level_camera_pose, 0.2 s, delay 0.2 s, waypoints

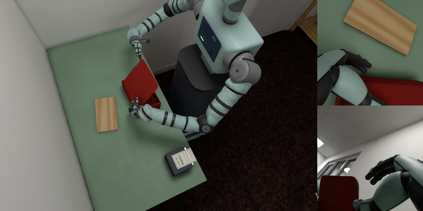R -42 983 761, 20 25 -95, -9 -96 -27, 40, tips 13 13 104, 18 65 105, 4 66 105. L -68 1123 528, -14 42 90, 44 -78 44, 76, tips 12 5 104, 18 -84 106, 4 -84 105. Base. Camera 1225, 6 91 42, 100 -7 0
R490746440520525405491404473040t500500500i500500500m500500500 L483781382486542590544422544076t500500500i500500500m500500500 B500500500

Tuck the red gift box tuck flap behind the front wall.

R491746431519526405492404472030t500504500i500496500m500497500 L483781382486542590544422544075t499500500i500501500 B500499500
